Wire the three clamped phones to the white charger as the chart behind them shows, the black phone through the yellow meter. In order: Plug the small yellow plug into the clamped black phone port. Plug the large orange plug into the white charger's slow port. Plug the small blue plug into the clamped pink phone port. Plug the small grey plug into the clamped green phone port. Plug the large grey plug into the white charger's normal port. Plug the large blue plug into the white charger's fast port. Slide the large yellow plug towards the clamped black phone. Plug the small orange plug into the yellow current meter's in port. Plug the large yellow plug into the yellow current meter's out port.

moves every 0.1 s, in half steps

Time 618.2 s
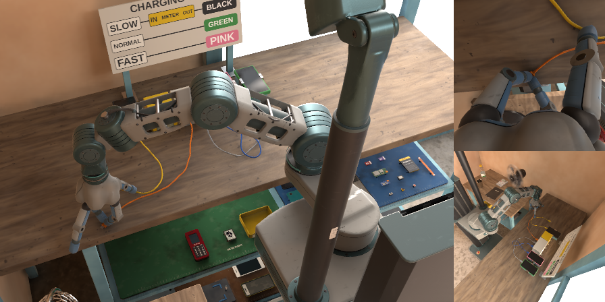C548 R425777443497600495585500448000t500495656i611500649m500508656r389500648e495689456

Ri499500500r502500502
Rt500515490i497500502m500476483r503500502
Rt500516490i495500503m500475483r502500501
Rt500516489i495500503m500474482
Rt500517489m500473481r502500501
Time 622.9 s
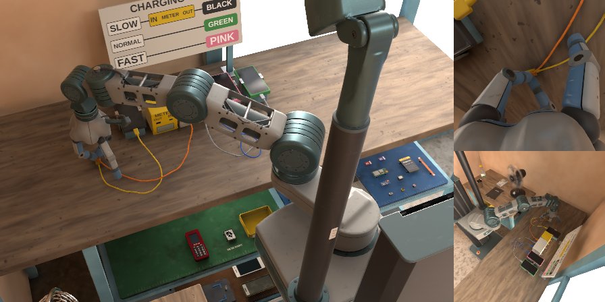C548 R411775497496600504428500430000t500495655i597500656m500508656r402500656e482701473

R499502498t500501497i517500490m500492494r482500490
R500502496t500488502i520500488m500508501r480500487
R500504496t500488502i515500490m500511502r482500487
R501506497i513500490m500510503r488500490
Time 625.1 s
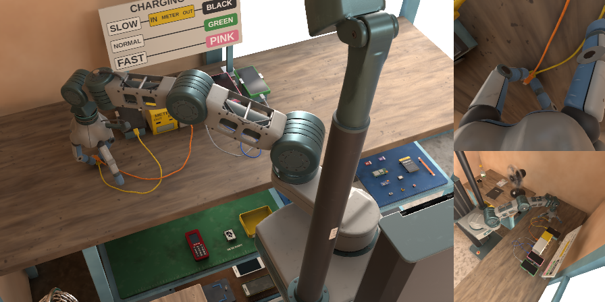C548 R411777496497600504424500435010t500486657i619500642m500515657r381500642e482701473

Rm500495498r505500504
Ri494500504r503500503
Rr504500503
R500490500t500504498i497500502m500494497
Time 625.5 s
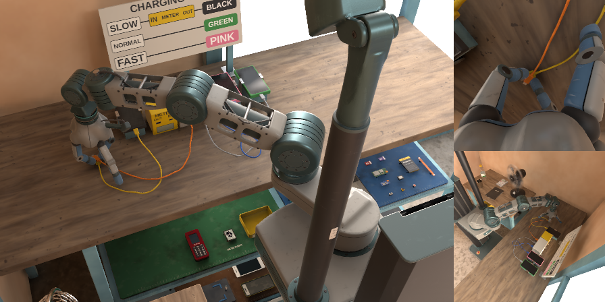C548 R411777496497600504424500435010t500486658i613500647m500515658r385500646e482701473

R502474499i497500502m500493497r501500501
R516456496503498501500i497500502r503500502
R539444491506494504500i497500502e553440498
R558444494509504507500t500504498i497500502r501500501
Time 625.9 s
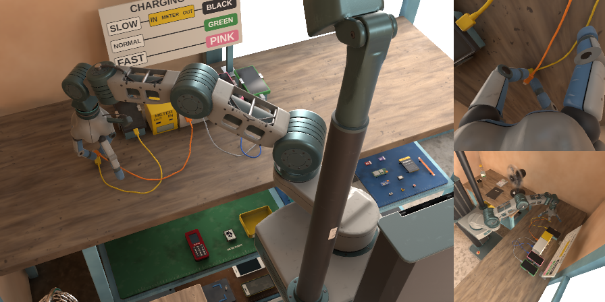C548 R414770495495600506425500433009t500486657i610500649m500514658r388500648e487694473

R562454504511526506500i497500502r502500501
R552466507510542504500
R545472510510548504500r501500500
R545474515510550503500i499500501r502500501
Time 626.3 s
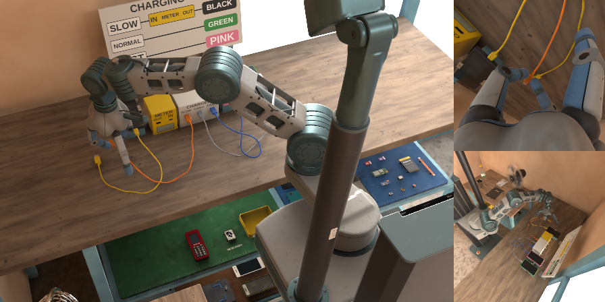C548 R426762496493599515411501454009t500486657i607500651m500514658r390500649e499683471

R543474515510552503500r504500502
R539478517512552502500
R539480523513550501500
R539482532514550499500
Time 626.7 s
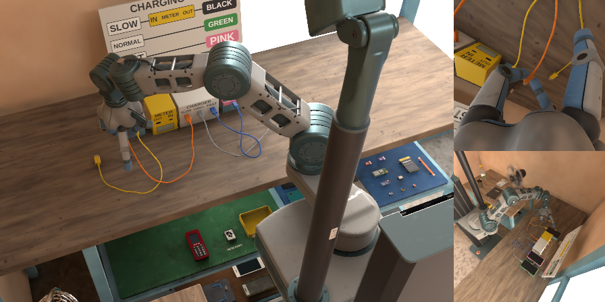C548 R435757501497597525401500489009t500486657i606500651m500514658r394500651e503679468

R534484538516550498500
R532486543516550496500
R533486545516548496500
R533494551514542497500
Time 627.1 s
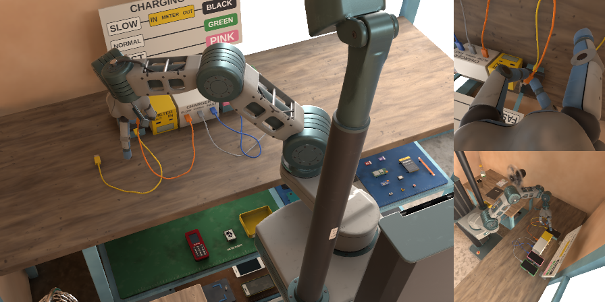C548 R442753510509594533403501524009t500486657i606500651m500514658r394500651e498679466

R533504556512532497500
R528512555507520497500
R522514545
R514510529
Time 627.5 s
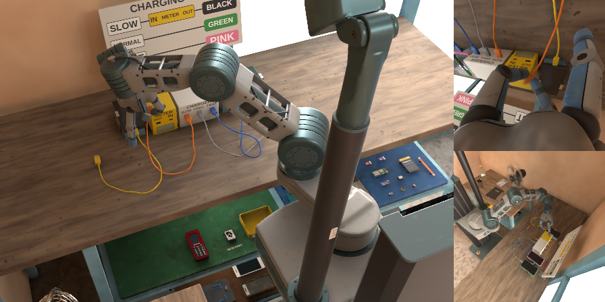C548 R448755520516592536408500539009t500486657i606500651m500514658r394500651e496681470

hold
hold
hold
R500500500
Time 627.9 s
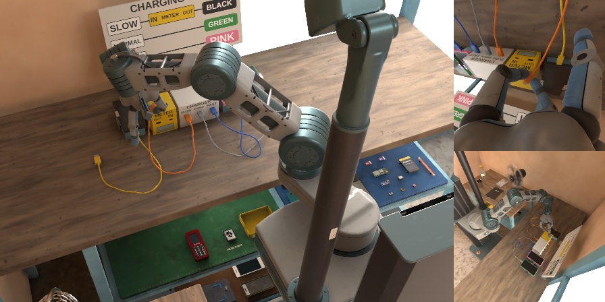C548 R449755522516592537408500539009t500486657i606500651m500514658r394500651e496681471

hold
hold
R500504500
R500508500501500502500t500503499i501500499m500494497r499500500
R498510501i502500499r498500499
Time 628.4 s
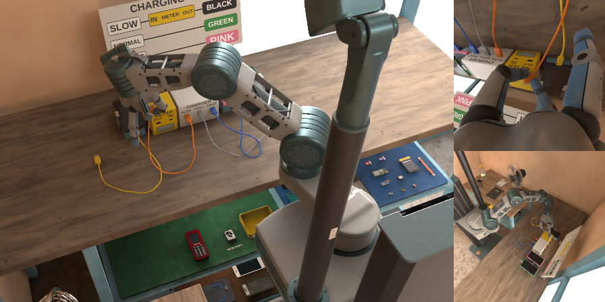C548 R449756522515592537408500539009t500486657i607500651m500514658r393500651e497681471

R500508500i503500498r497500498
R500506500t500503499i503500498m500495498r497500498
R500506500i503500498r497500498e501510504
R500506500r497500498
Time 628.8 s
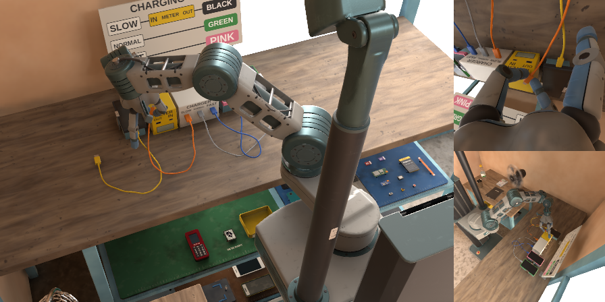C548 R449758522515592537408500539009t500486658i610500649m500514658r390500649e497682471

R500506500i502500499
R500506500i502500499r498500499
R502506499
R500506500
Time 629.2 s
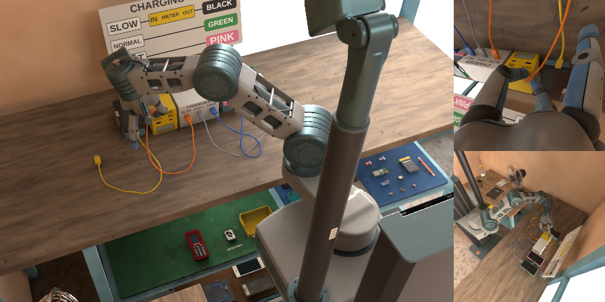C548 R448759522515592537408499539009t500486658i612500648m500514658r388500648e497683472

hold
hold
hold
hold
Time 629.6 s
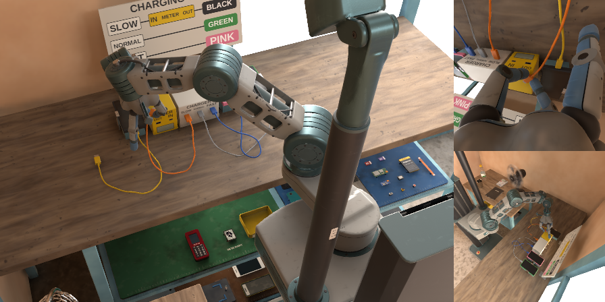C548 R448759522515592537408499539009t500486658i612500648m500514658r388500648e497683472

R500496485500492500500t500503498
R498490468500482500500r501500501
R503490454498468501500i499500500m500494497r502500501
R515498455497458499500i499500501
